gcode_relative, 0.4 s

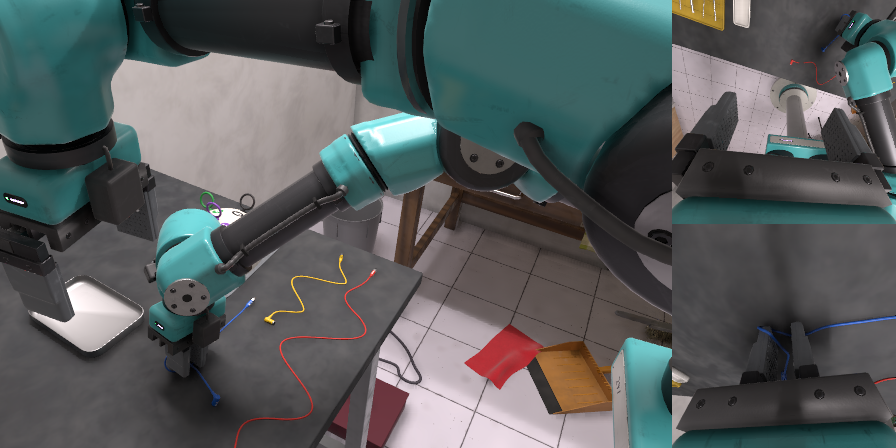R 761 71 21, 5 19 -98, -28 -94 -19, 19. L 691 239 367, 0 0 -100, 0 -100 0, 94. Camera 403 491 663, 26 -76 -60, -93 -36 5

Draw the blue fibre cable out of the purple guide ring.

T1 G91 G1 X-5.7 Y-11.2 Z41.2 A0.0 B0.0 C0.0 S55.9
